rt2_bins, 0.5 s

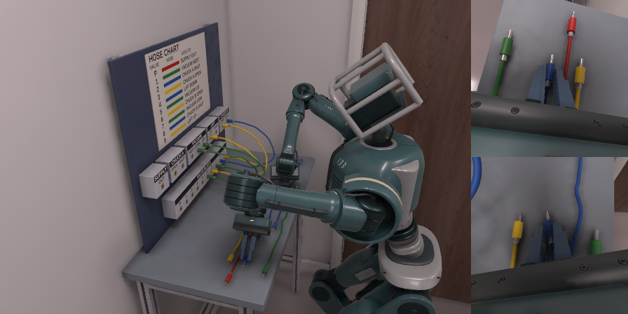R 363 -258 836, 19 -66 -73, -96 -27 -1, 13. L 367 224 836, 0 69 -73, 100 -1 0, 13. Base. Camera 69 1068 1618, 32 -84 -44, -94 -33 -5

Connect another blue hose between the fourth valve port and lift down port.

0 124 129 158 128 128 128 254 124 128 159 128 128 128 254 128 128 128
